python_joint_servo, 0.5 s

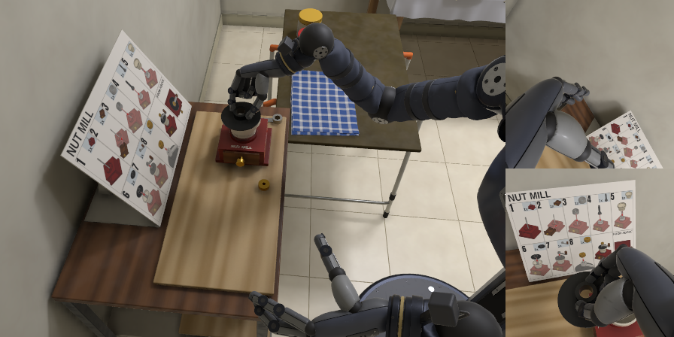R joints 27 36 7 113 37 -90 59, 581 -353 226, 37 48 -79, 79 -61 0, 16, tips 15 24 124, 15 69 126, 6 43 68, -10 41 60, -22 40 55. L joints 34 20 -15 137 23 -84 119, 534 100 363, 54 -84 -9, -79 -54 29, 96, tips 15 12 123, 21 -106 124, 4 -106 125, -13 -107 122, -28 -104 102. Torso joints 709. Base. Camera 598 330 900, -4 -60 -80, -100 7 -1
right.servo_j([0.480, 0.637, 0.129, 1.974, 0.652, -1.567, 1.030])
right.gripper.move(0.016)
right.move_thumb(0.015, 0.024, 0.124)
right.move_index(0.015, 0.069, 0.126)
right.move_middle(0.006, 0.043, 0.068)
right.move_ring(-0.010, 0.041, 0.060)
right.move_little(-0.022, 0.040, 0.055)
left.servo_j([0.601, 0.351, -0.260, 2.385, 0.406, -1.464, 2.080])
left.gripper.move(0.096)
left.move_thumb(0.015, 0.012, 0.123)
left.move_index(0.021, -0.106, 0.124)
left.move_middle(0.004, -0.106, 0.125)
left.move_ring(-0.013, -0.107, 0.122)
left.move_little(-0.028, -0.104, 0.102)
torso.move(0.709)
base.move(0.000, 0.000, 0.000)

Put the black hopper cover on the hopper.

right.servo_j([0.392, 0.694, 0.268, 1.872, 0.718, -1.482, 0.913])
right.gripper.move(0.002)
right.move_thumb(0.016, 0.030, 0.124)
right.move_index(0.015, 0.063, 0.125)
right.move_little(-0.021, 0.040, 0.055)
left.servo_j([0.600, 0.352, -0.259, 2.385, 0.407, -1.464, 2.080])
